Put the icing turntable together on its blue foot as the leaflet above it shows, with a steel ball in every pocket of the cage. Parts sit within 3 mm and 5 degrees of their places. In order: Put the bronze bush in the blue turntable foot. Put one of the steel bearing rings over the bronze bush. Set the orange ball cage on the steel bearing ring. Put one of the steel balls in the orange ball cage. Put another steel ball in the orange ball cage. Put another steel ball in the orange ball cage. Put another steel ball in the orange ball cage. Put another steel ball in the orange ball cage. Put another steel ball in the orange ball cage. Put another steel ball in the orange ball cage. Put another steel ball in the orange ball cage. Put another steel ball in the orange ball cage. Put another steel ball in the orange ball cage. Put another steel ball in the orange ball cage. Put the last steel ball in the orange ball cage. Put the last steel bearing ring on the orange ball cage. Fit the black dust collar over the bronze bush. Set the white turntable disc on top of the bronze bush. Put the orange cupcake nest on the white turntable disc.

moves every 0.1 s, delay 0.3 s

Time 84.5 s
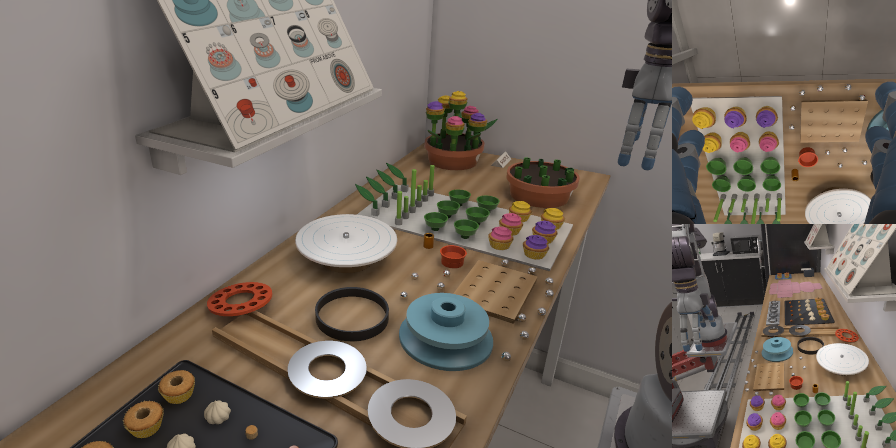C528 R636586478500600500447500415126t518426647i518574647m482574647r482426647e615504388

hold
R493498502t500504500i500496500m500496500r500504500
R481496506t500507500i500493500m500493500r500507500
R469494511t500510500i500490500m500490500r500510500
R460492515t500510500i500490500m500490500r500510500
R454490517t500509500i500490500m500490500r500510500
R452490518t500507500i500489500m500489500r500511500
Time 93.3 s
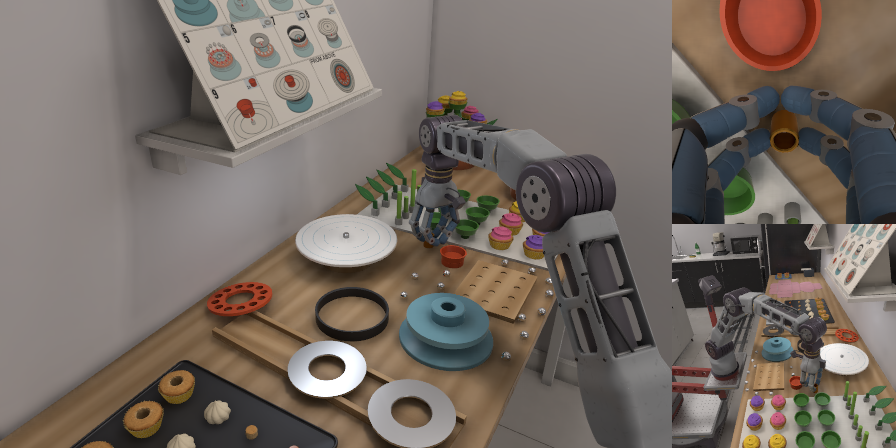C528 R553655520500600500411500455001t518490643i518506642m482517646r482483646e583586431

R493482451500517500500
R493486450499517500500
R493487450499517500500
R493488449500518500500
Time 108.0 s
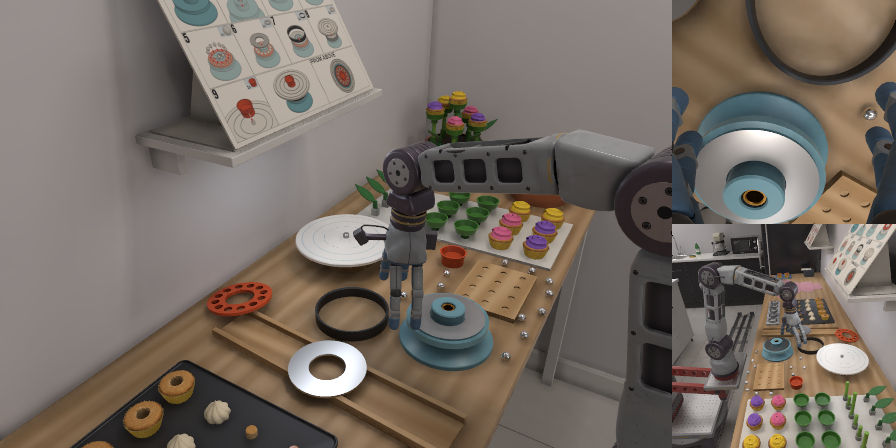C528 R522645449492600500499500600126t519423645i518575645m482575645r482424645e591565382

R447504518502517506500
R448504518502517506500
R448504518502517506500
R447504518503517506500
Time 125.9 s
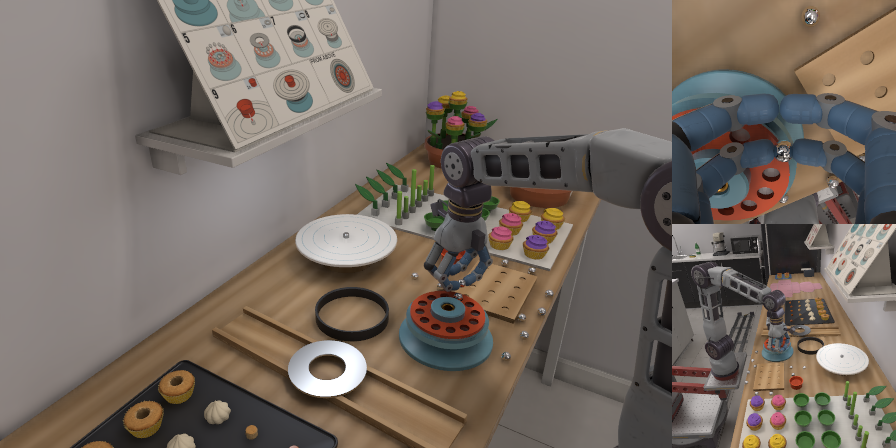C528 R551646461499600504589499546000t519490628i518506627m482513630r482485630e598564378

R500503500
hold
R500500500
Ri500501500m500494497
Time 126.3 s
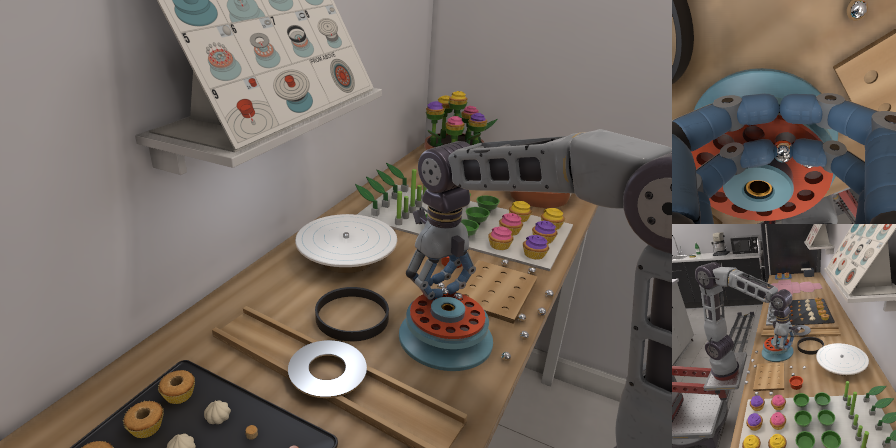C528 R545649458501600500590499544000t519490628i518506627m482513630r482485631e595564381

R500501501t500498501i500504501m500497498r500504498
R501501502t500494501i500509502m500502499r500499499
R501501502t500491502i500512503m500506500r500495500
R501499501i500510502m500506500r500495500
R500493503501499500500m500505501
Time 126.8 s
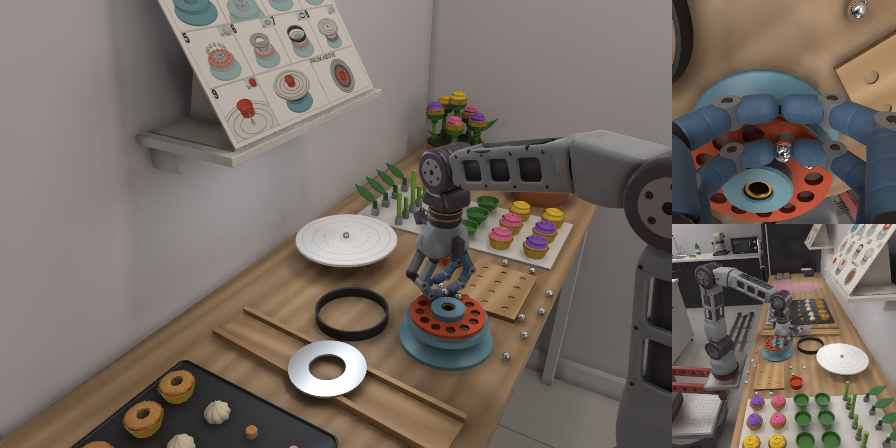C528 R545649458500600500590500544003t519489629i518508628m482513630r482485631e595564381

R501488507502498501500
R503493518504495502500m500501500
R505503530507491504500
R505511536509489505500
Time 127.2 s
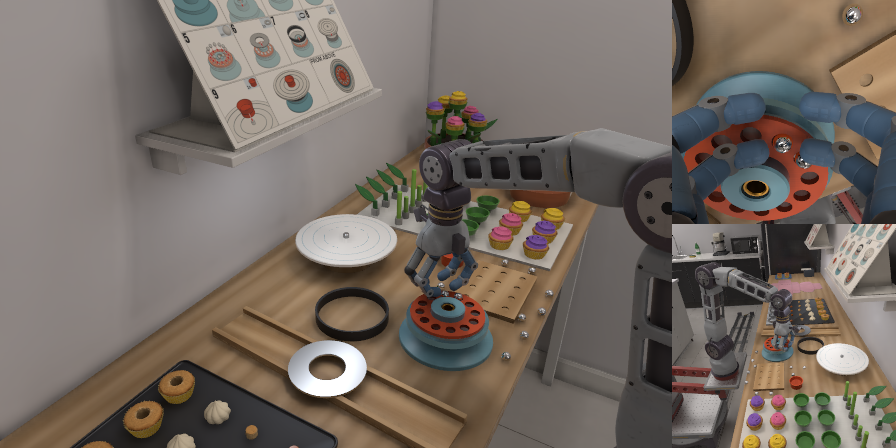C528 R545647459500600501589500545022t519481631i518518630m482519631r482481630e595564381

R505513536510489506500
R505517534510489506500
R505520530509490506500
R504520520507492505500
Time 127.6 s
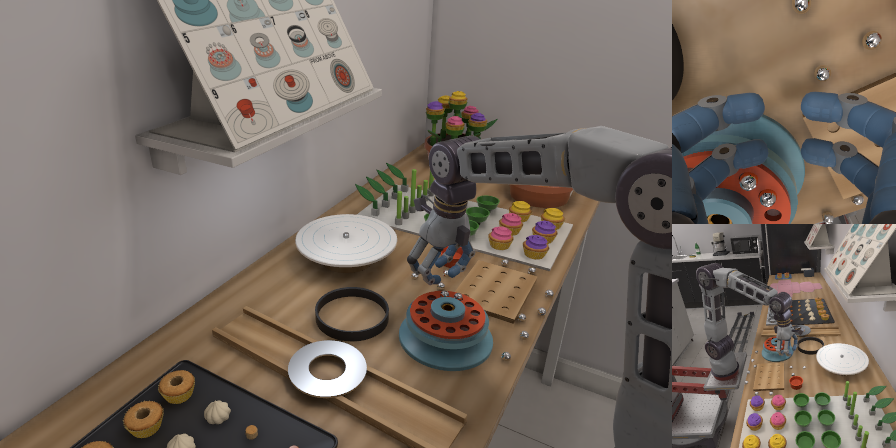C528 R547649472493599510583500556023t519480631i518519630m482520630r482480631e595565384

R502518510505495504500
R501511504
R500504501501499500500
hold
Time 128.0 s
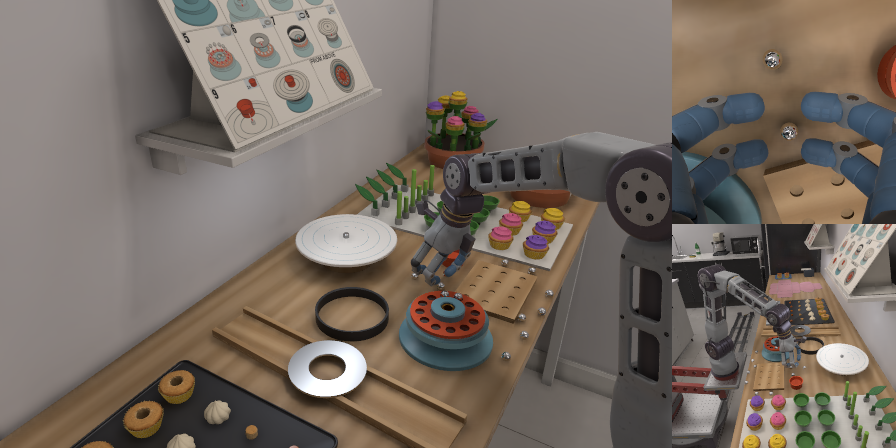C528 R548657483483597519574500567023t519480631i518519630m482520630r482480631e595566389

hold
R500506501t500502500i500499500m500498500r500502500
R500512501t500506500i500495500m500495500r500505500
R500512501t500505500
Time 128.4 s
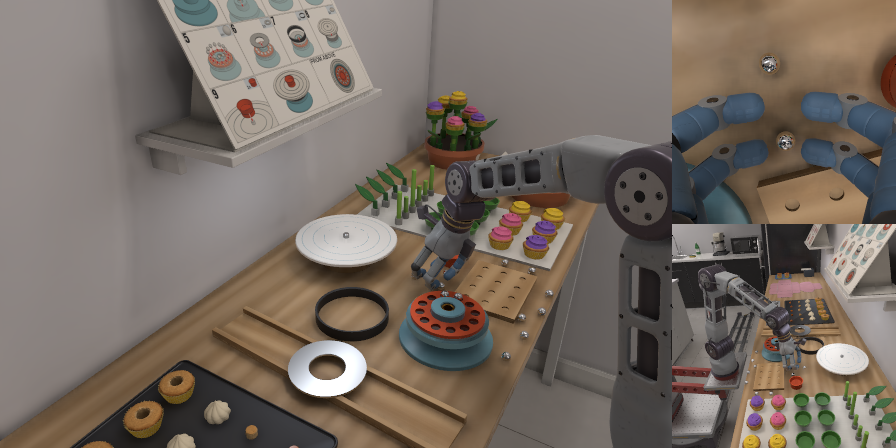C528 R548659484482596520573500568023t519480631i518519630m482520630r482480631e594566389

R500507500t500504500i500495500m500495500r500505500
Rt500503500i500495500m500495500r500505500
Ri500496500m500500501r500501500
Rt500503500i500497500m500501500r500499500
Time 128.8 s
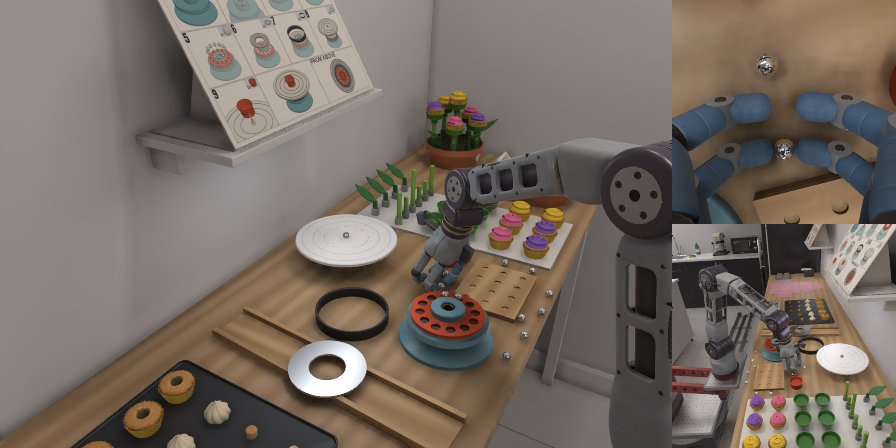C528 R548663484482596521574500568014t519485631i518515630m482516630r482484631e594566391

R500499500t500499499i500499499m500497498r500503498
R500491499499499500500t500501498i500497498m500494497r500506497
R498480496498498498500t500501498i500495497m500492496r500508496
R493472484495495495500
